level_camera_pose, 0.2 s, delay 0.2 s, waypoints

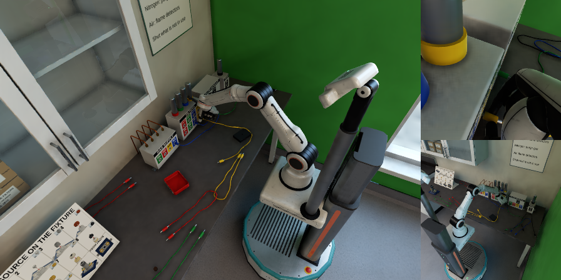R -146 1179 1278, -39 92 1, 50 21 84, 3, tips 20 49 154, 26 83 157, 9 64 89, -14 61 79, -32 60 72. Base. Camera 2049, -5 73 68, 100 7 0
R464795569461592501550521584003t500500500i500500500m500500500r500500500l500500500 B500500500

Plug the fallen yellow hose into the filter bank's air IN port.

R469796566461592501550521584008t504497501i499504500m499498517r500498509l501497507
